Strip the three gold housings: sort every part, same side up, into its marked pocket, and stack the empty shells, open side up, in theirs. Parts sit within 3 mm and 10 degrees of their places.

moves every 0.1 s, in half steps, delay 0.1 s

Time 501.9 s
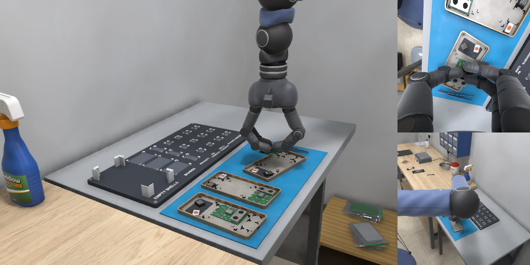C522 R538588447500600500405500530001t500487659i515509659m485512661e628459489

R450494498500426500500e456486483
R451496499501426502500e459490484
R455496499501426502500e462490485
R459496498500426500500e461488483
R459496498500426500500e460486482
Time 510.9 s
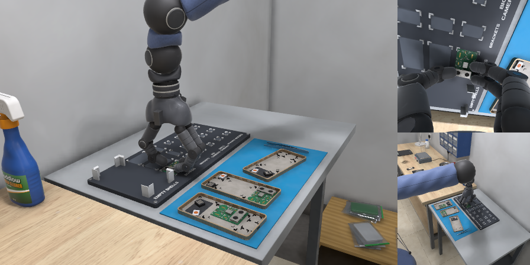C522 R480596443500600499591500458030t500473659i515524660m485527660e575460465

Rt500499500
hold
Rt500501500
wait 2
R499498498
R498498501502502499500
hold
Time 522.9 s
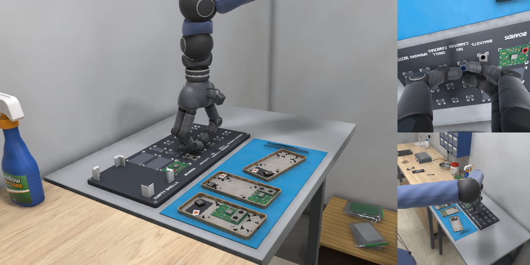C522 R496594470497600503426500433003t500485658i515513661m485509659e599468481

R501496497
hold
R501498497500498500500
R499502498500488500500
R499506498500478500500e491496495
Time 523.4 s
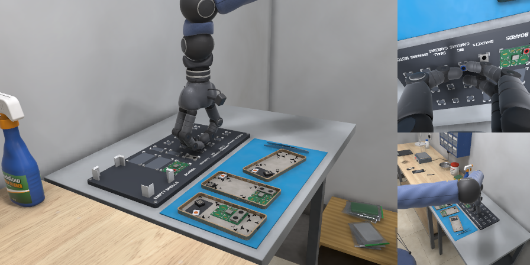C522 R496594470497600503427500431003t500485658i515513661m485509659e599468481

R498508496500482500500
R501508497t500502499i500497499
Rt500501500i500499500
Rt500499500i500501500m500501500
Rt500497500i500502500m500503500
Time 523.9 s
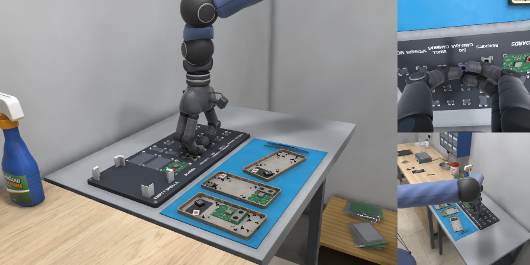C522 R496597470497600503435500424003t500486658i515513661m485509659e598468481

R500498496t500496500i500504500m500504500
Ri500503499m500506500
Rt500499500
hold
Rm500502501
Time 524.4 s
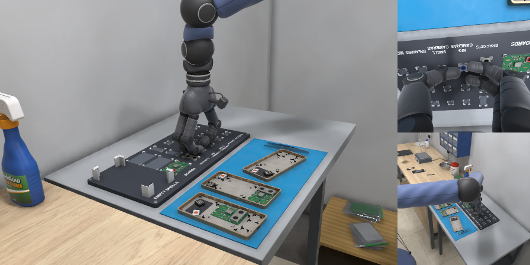C522 R496597470497600503435500424012t500482658i515517660m485515659e598468481

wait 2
R498484496500496500500t500502500i500499500m500499500
R497470495500490500500t500503499i500498499m500498499
R494454483500468500500t500501500i500499500m500499500
R490450469500446500500t500502499i500498499m500498499
R483464455497432499500t500500501i500499500m500499500
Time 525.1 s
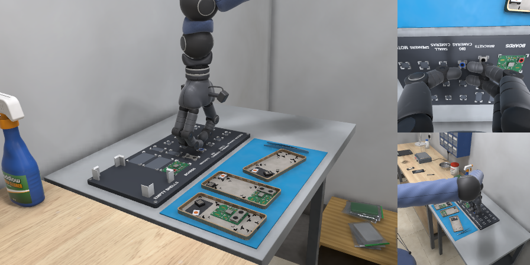C522 R495592469496600502443500418009t500484658i515516660m485515660e598464480

R480484450497426499500t500501499i500498499e466476476
R477496449497424499500t500499501i500500501e463478474
R479496452497426499500e462480472
R481498451497426499500e459484471
R484498452499426498500e458482469
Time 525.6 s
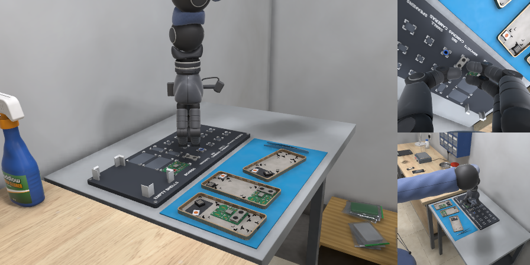C522 R490587456497600498508498400008t500484658i515515660m485514660e591456474

R482496453499426498500e457480465
R481496451499426498500e455480462
R480496450499426498500
R480498450499426498500e459504471
R478502446499428498500e457512472
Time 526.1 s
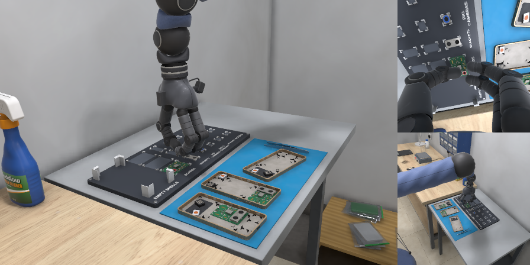C522 R485587445501600497566497425009t500484659i515515661m485514660e579449464

R478510446499434498500
R483514461502452499500
R490518476500470500500
R497512490500486500500
hold
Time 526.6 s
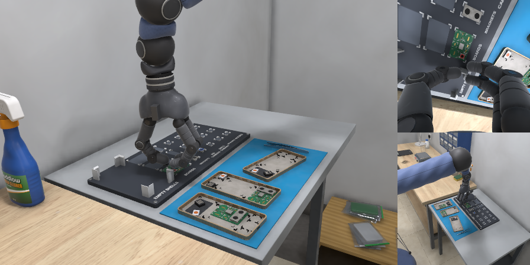C522 R480591433504600499596496474009t500484659i515515661m485514660e570449457

hold
hold
R502500504
R504504513500502500500e509524518
R507510528500504500500e515542531
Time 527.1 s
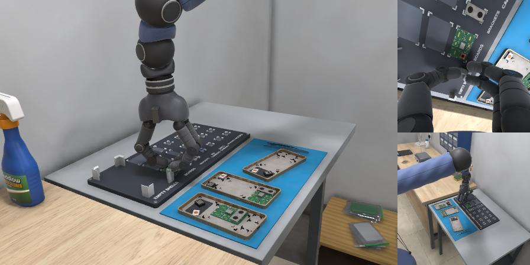C522 R480592433504600499597496476009t500484659i515515661m485514660e569450456

R509514538500504500500e513540527
R507516532m500501502e507526514
R503512516500502500500
R502510504
R500510500
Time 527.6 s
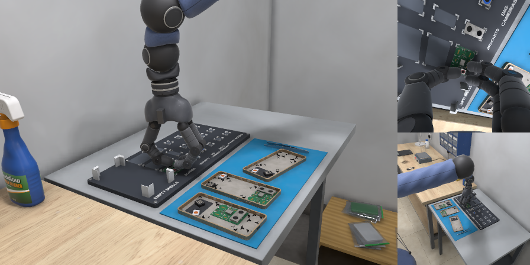C522 R481595441504600498596495473009t500484659i515515661m485514660e573456462

hold
hold
Rt500504500i500495500m500496500
Rt500505500i500494500m500495500
Rt500505500m500495500
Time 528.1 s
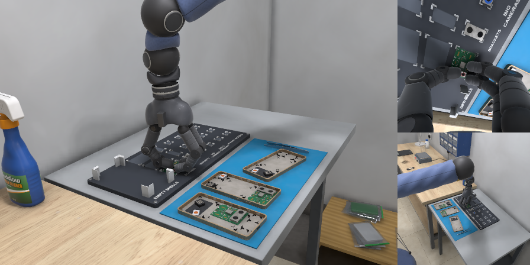C522 R481597442504600498596495473007t500484659i515514661m485514660e573457462

Rt500500499i500499499m500499499
Rt500502498i500499499m500497498
Ri500499498m500497497
R501498497t500503498i500498499m500496498
hold
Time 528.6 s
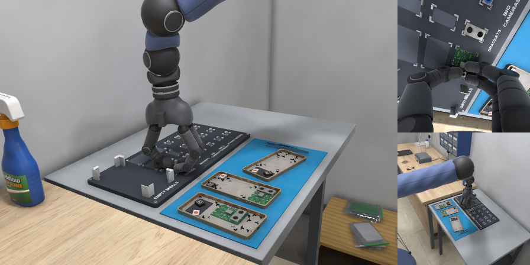C522 R481597442504600498596495473003t500486659i515510660m485513661e573457462

hold
R501494497
R501486497
R501470502
R506456508
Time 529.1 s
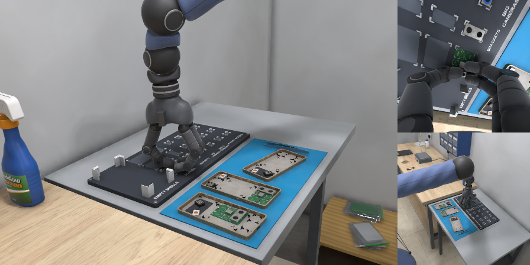C522 R482596442504600498596496473003t500486659i515510660m485513661e573457462

R523458533
R539468563
R548480586e556502542
R553492592e562522550
R553498592
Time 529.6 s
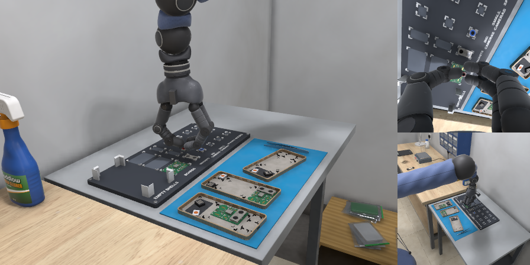C522 R489587455504600498596496473002t500486659i515509659m485513661e584452468

R553502590e555526540
R546510580502498499500e550538538
R541524567
R525528543
R511524517
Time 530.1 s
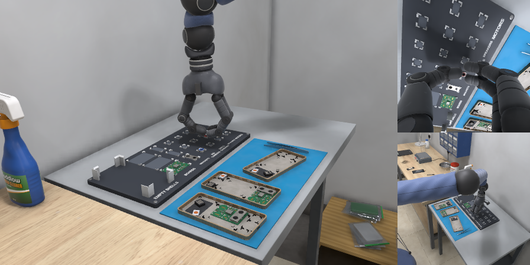C522 R502590478504600498596496474002t500486659i515509659m485513661e599459479

R504514503
hold
hold
hold
hold
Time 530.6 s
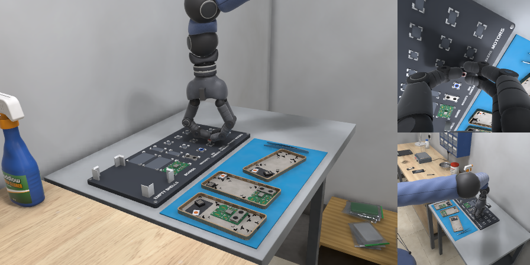C522 R504594481504600499596495474002t500486659i515509659m485513661e600461480

R499504498500504500500
R499508498500506500500
R501510497
R501508497500502500500t500502499m500496498
R501504497t500501500m500499499
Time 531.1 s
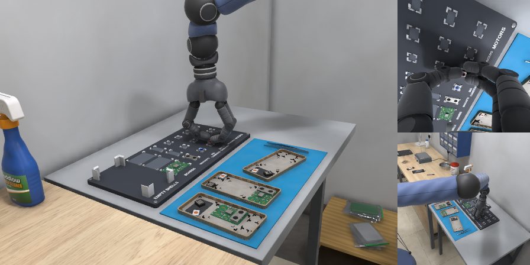C522 R504596481504600498596495471002t500486659i515509659m485513661e599463480

Rt500499500i500501500m500501500
Rt500498500i500503500m500503500
Rt500497500m500503500
Ri500505501m500502500
hold
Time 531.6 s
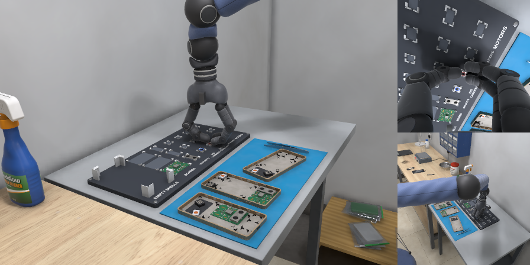C522 R504597481504600498595495471006t500484659i515511659m485515661e599463480

Rm500499499
Ri500502500
hold
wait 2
R502486495
R503476488501502502500
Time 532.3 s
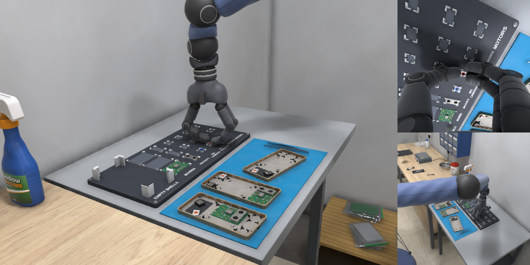C522 R504597481504600498595495471009t500483659i515515660m485515660e599463480

R509474463501508502500
R516478437500512500500
R520484417499518498500
R524492406499524498500
R525498401500528500500e504508505
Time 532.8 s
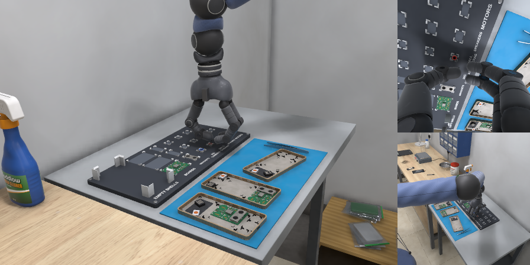C522 R507592469503600498592496462009t500483659i515515660m485515660e603461481

R525498401500530500500e498506501
R525496401499532498500
R525498401499532498500
R527498400499532498500
R526498403499530498500
